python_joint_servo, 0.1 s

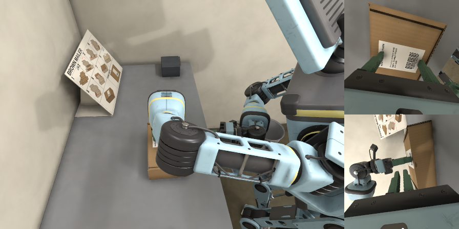R joints 68 6 -95 115 -41 -83 -12, 407 128 122, 91 41 -9, -7 -5 -100, 10. L joints 130 32 -121 95 -80 67 4, 530 184 87, 1 1 -100, -81 -59 -1, 93. Torso joints 419. Base. Camera 219 653 801, 36 -59 -72, -85 -52 0
right.servo_j([1.190, 0.100, -1.658, 2.003, -0.707, -1.456, -0.217])
right.gripper.move(0.010)
left.servo_j([2.268, 0.558, -2.108, 1.659, -1.388, 1.162, 0.069])
left.gripper.move(0.093)
torso.move(0.419)
base.move(0.000, 0.000, 0.000)

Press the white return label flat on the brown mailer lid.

left.servo_j([2.263, 0.558, -2.106, 1.669, -1.382, 1.160, 0.078])
left.gripper.move(0.095)
